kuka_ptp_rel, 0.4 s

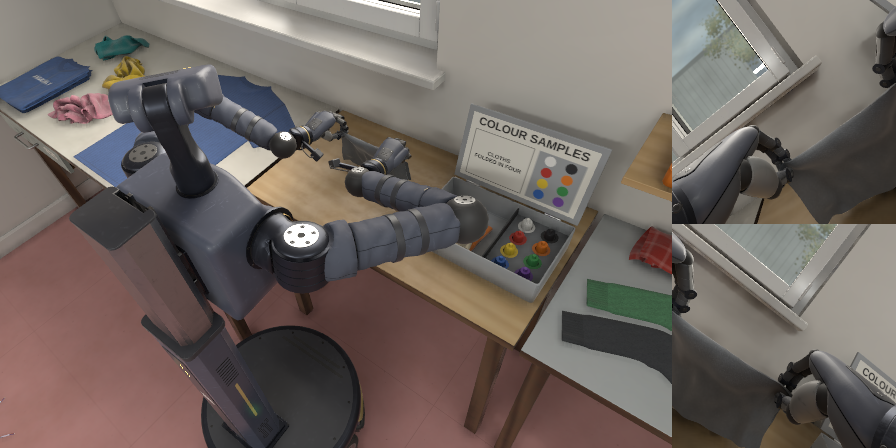R joints 80 37 -105 118 -6 -80 103, 593 -89 123, 64 3 -77, 77 1 64, 0, tips 16 42 122, 23 56 125, 6 55 124, -10 42 56, -22 42 51. L joints 89 42 -116 118 -7 -69 111, 603 117 121, 63 -9 -77, -77 7 -64, 0, tips 17 -44 122, 23 -57 124, 7 -56 124, -10 -43 56, -22 -42 51. Torso joints 599. Base. Camera -259 -649 1006, 47 47 -75, 61 -79 -11

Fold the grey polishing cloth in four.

R: PTP_REL {A1 -0.66, A2 -1.03, A3 -0.95, A4 -4.25, A5 -5.15, A6 1.83, A7 2.65}
L: PTP_REL {A1 -2.04, A2 -1.22, A3 0.74, A4 -4.29, A5 -5.25, A6 1.07, A7 2.27}
SET_torso({t1 1.9})
